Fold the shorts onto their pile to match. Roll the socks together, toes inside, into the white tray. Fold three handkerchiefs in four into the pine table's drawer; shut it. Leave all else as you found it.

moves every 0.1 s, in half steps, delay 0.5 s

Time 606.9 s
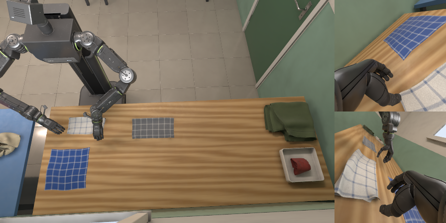C568 R323842360529594485583467454039t512514605i518565606m504565605r489565602l476567592e233777409 L387844351492600505502495600041t513488604i518434605m503434605r490434602l477432592e444775421

hold
hold
hold
hold
B495504500
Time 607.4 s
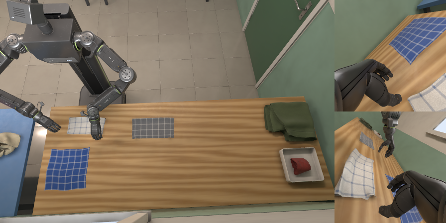C568 R319836362523596486581473448043t513511605i518567606m504568605r489568602l477569592e229774412 L388837349499600500501500600043t513489604i518433605m503433605r490432602l477431592e445772420

B488512500
B479521500
B470528501
B463535501
B458540501
B454543500
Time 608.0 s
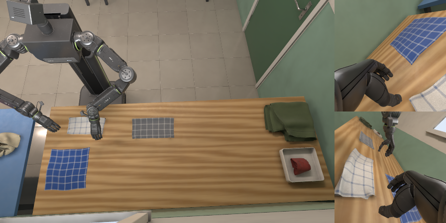C568 R319836363522597487581474447044t513511605i518567606m504568605r489568602l477569592e230773415 L389836350500600500501500600044t513489604i518432605m503433605r490432602l477431592e447772422

B452545501
B452546501
B453545501
B456541500
B462536501
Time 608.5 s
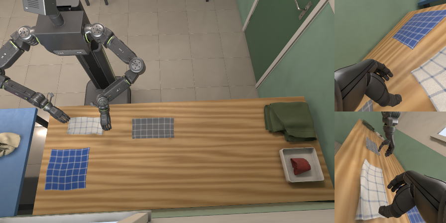C568 R334836380522597486581474448044t513511605i518567606m504568605r489568602l477569592e244773430 L404836367500600500500500600044t513489604i518432605m503433605r490432602l477431592e460772438

B469530501
R496502498500500500500 B476523500
B484514500
B493506500
hold
